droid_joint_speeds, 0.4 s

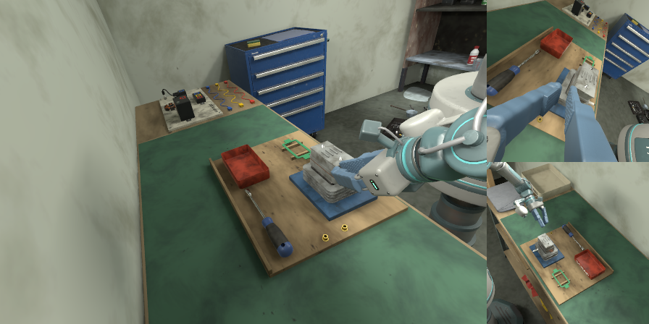R joints -17 43 104 -54 68 -45, 546 -33 994, -3 -79 -61, -98 -9 16, 13. Torso joints 243. Base. Camera 862 238 1317, -29 -77 -57, -87 46 -16

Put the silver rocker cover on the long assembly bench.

[0.47, -0.57, 0.42, 0.57, -0.79, -0.50, 0.31, 0.000, 0.000, 0.000, 0.000]
